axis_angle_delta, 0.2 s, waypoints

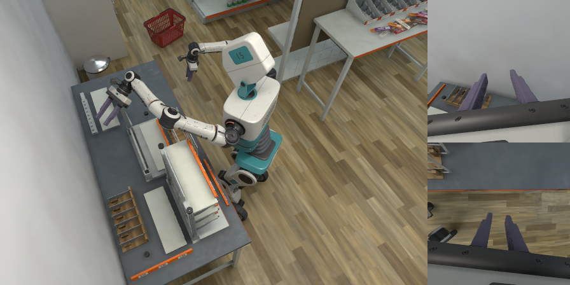R 574 -187 218, 20 7 -98, 71 -70 10, 30. L 638 484 483, 21 86 -47, 97 -23 0, 54. Base. Camera -318 1009 1709, 27 -47 -84, -87 -50 -1

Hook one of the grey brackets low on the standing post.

right position: 0.0 0.1 0.0; rotation: -0.31 -0.94 0.13 0.1
left position: 0.0 0.0 -0.1; rotation: -0.25 0.56 0.79 0.1
base: 1.3 0.1 6.6
